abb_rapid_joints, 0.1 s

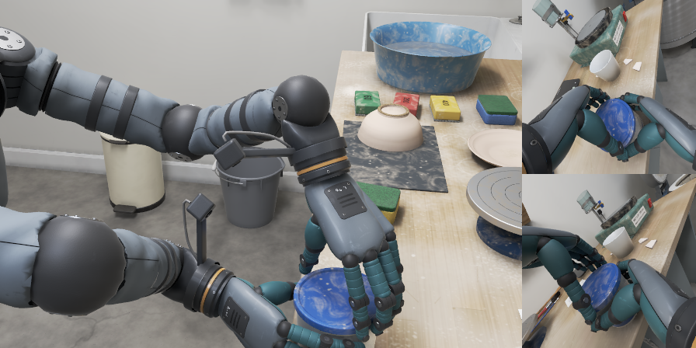R joints 86 -3 -128 91 -163 100 34, 548 19 950, 90 36 -23, 37 -93 0, 95, tips 15 -13 122, 21 98 125, 4 97 125, -12 97 121, -28 93 108. L joints 64 15 -41 80 56 -83 -7, 546 13 989, 2 1 -100, -64 77 0, 96, tips 16 18 121, 22 -100 126, 4 -101 125, -13 -97 121, -28 -95 107. Torso joints 731. Camera 548 -504 1442, -15 85 -50, 98 17 0
T_ROB_R: MoveAbsJ [86.4,-2.6,-128.5,90.9,-162.9,100.5,34.2], vmax, fine, tool0;
T_ROB_R: g_MoveTo 95.4;
T_ROB_R: Set_thumb [14.8,-13.0,122.4];
T_ROB_R: Set_index [21.1,97.7,124.7];
T_ROB_R: Set_middle [4.2,97.2,125.4];
T_ROB_R: Set_ring [-12.0,96.9,121.4];
T_ROB_R: Set_little [-27.6,92.5,108.0];
T_ROB_L: MoveAbsJ [63.7,14.9,-41.5,79.5,55.6,-83.2,-7.1], vmax, fine, tool0;
T_ROB_L: g_MoveTo 96.0;
T_ROB_L: Set_thumb [16.1,17.6,121.1];
T_ROB_L: Set_index [21.8,-99.9,125.7];
T_ROB_L: Set_middle [3.6,-101.4,125.2];
T_ROB_L: Set_ring [-12.8,-97.5,121.4];
T_ROB_L: Set_little [-27.9,-95.4,106.8];
Set_torso [730.9];

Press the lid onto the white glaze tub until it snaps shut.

T_ROB_R: MoveAbsJ [86.5,-2.4,-128.4,91.4,-162.9,100.8,34.4], vmax, fine, tool0;
T_ROB_R: g_MoveTo 96.0;
T_ROB_R: Set_thumb [14.8,-15.0,120.4];
T_ROB_R: Set_index [21.1,99.7,124.7];
T_ROB_R: Set_middle [4.2,98.6,125.3];
T_ROB_R: Set_ring [-12.0,99.9,121.4];
T_ROB_R: Set_little [-27.6,94.5,107.0];
T_ROB_L: MoveAbsJ [63.7,14.9,-41.4,79.5,55.7,-83.4,-7.0], vmax, fine, tool0;
T_ROB_L: g_MoveTo 95.8;
T_ROB_L: Set_thumb [15.1,19.6,120.1];
T_ROB_L: Set_index [21.8,-101.9,125.7];
T_ROB_L: Set_middle [3.6,-103.7,125.2];
T_ROB_L: Set_ring [-12.7,-99.7,121.3];
T_ROB_L: Set_little [-27.9,-98.4,105.8];
